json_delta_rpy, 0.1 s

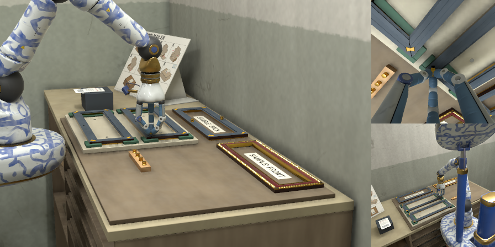R 484 -70 65, 0 0 -100, 97 25 0, 3, tips 0 -10 146, 8 5 147, -7 4 147. Base. Camera 26 -1866 554, 29 92 -25, 95 -30 0

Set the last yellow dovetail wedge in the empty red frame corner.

{"arm": {"position": {"x": -0.3, "y": 1.1, "z": -2.3}, "rotation": {"roll": 0.0, "pitch": 0.0, "yaw": 1.0}, "grip": 0.00}}
